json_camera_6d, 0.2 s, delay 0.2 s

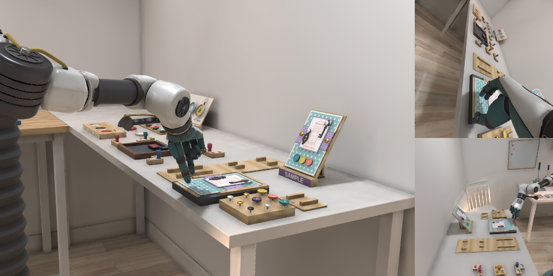R -47 82 1131, 23 93 27, -1 -28 96, 36, tips 15 21 124, 24 72 126, 6 72 125, -10 40 66, -21 39 60. Base. Camera 379, 1 -98 -20
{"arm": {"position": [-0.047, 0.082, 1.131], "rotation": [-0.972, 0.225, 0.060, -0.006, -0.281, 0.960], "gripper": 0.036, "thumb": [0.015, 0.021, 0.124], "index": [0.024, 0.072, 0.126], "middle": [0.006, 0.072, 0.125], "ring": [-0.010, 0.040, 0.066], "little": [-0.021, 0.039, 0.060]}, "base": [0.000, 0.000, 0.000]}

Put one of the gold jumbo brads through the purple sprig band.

{"arm": {"position": [-0.010, 0.077, 1.125], "rotation": [-0.899, 0.249, 0.359, 0.259, -0.357, 0.897], "gripper": 0.024, "thumb": [0.015, 0.025, 0.125], "index": [0.024, 0.064, 0.126], "middle": [0.006, 0.065, 0.125], "ring": [-0.010, 0.040, 0.066], "little": [-0.021, 0.039, 0.060]}, "base": [0.000, 0.000, 0.000]}
